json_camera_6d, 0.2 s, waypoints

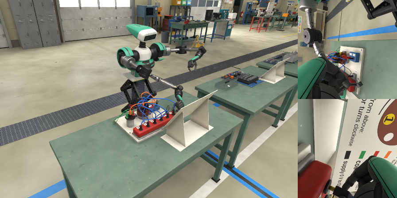R 205 91 1513, -68 63 -37, 69 38 -61, 4, tips 15 33 124, 16 59 126, 6 45 62, -10 43 56, -22 42 51. L 418 -279 1805, 3 99 -10, 99 -2 11, 16, tips 15 -25 124, 15 -69 125, 6 -43 74, -10 -40 66, -21 -39 59. Base. Camera 917, 4 -88 -48
{"right": {"position": [0.205, 0.091, 1.513], "rotation": [0.248, 0.673, 0.697, 0.691, 0.382, -0.614], "gripper": 0.004, "thumb": [0.015, 0.033, 0.124], "index": [0.016, 0.059, 0.126], "middle": [0.006, 0.045, 0.062], "ring": [-0.010, 0.043, 0.056], "little": [-0.022, 0.042, 0.051]}, "left": {"position": [0.418, -0.279, 1.805], "rotation": [-0.104, 0.099, 0.990, 0.994, -0.015, 0.106], "gripper": 0.016, "thumb": [0.015, -0.025, 0.124], "index": [0.015, -0.069, 0.125], "middle": [0.006, -0.043, 0.074], "ring": [-0.010, -0.040, 0.066], "little": [-0.021, -0.039, 0.059]}, "base": [0.000, 0.000, 0.000]}

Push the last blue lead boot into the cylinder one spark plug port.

{"right": {"position": [0.205, 0.095, 1.516], "rotation": [0.247, 0.669, 0.701, 0.692, 0.385, -0.611], "gripper": 0.000, "thumb": [0.016, 0.042, 0.121], "index": [0.018, 0.048, 0.122], "middle": [0.006, 0.045, 0.062], "ring": [-0.010, 0.043, 0.056], "little": [-0.022, 0.042, 0.051]}, "left": {"position": [0.419, -0.279, 1.804], "rotation": [-0.104, 0.099, 0.990, 0.994, -0.015, 0.106], "gripper": 0.016, "thumb": [0.015, -0.025, 0.124], "index": [0.015, -0.068, 0.125], "middle": [0.006, -0.044, 0.074], "ring": [-0.010, -0.040, 0.066], "little": [-0.021, -0.040, 0.059]}, "base": [0.000, 0.000, 0.000]}
